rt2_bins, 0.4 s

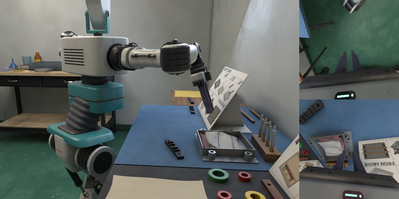R 267 -502 919, 12 -32 -94, 93 36 0, 29. L 331 277 929, 15 19 -97, -79 62 0, 19. Base. Camera -599 -946 1180, 72 66 -23, 68 -74 0

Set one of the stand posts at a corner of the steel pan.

0 127 127 128 128 128 128 198 128 128 128 128 128 128 217 128 128 133
